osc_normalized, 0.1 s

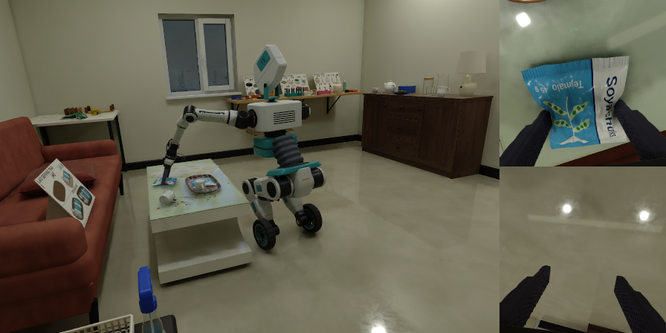R 422 -378 137, -35 -49 -80, 91 -37 -17, 90. L 415 668 22, 17 30 -94, -88 48 0, 88. Base. Camera -1614 1155 685, 83 -48 -28, -51 -86 -5

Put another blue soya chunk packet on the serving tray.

[0.000, 0.000, 0.000, 0.000, 0.000, 0.000, -0.41, -0.014, -0.037, 0.093, 0.000, 0.000, 0.014, -0.37, 0.000, 0.000, 0.000]
